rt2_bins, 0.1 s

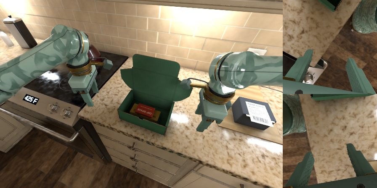R 359 -204 147, 1 0 -100, 97 -24 1, 60. L 450 189 168, -1 -1 -100, -100 1 1, 61. Base. Head 0 46. Camera 129 0 512, 70 0 -72, 0 -100 0

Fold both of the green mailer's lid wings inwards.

0 128 128 128 128 128 128 115 128 128 128 128 128 128 113 126 147 120 128 128
